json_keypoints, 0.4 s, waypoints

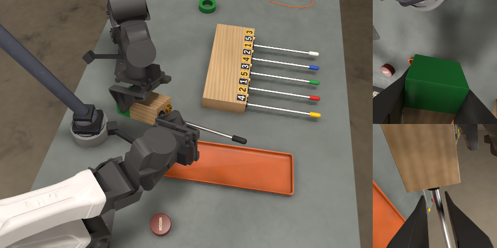R 231 -41 149, 46 82 -33, -4 39 92, 28. L 116 20 117, 8 -41 -91, 46 82 -33, 60. Camera 270 -436 781, -2 52 -85, 100 4 1
{"right": {"points": [176.0, -139.8, 189.3, 231.8, -50.2, 127.3, 229.9, -31.3, 171.4]}, "left": {"points": [106.5, 69.8, 226.3, 134.5, 53.2, 104.1, 97.6, -12.4, 130.6]}}

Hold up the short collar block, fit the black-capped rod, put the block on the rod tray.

{"right": {"points": [176.2, -138.7, 190.9, 231.7, -43.0, 143.3, 230.8, -35.4, 161.8]}, "left": {"points": [106.5, 69.8, 226.3, 132.3, 49.1, 105.8, 100.0, -8.3, 128.9]}}
